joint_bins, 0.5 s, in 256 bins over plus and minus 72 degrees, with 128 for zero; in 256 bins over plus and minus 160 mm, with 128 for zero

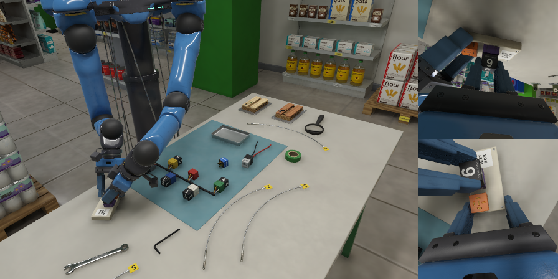R joints -9 -6 123 -16 -89 -152, 483 -217 18, 49 -21 -85, -39 -92 0, 61. L joints -30 44 51 42 -90 -81, 538 -220 57, -27 -62 -74, 92 -39 -1, 27. Torso joints 651. Base. Camera 1331 -122 693, -81 26 -52, 33 94 -4

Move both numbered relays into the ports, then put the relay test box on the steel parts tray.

128 128 128 128 128 128 140 131 128 122 138 131 122 0 128 128 128 128
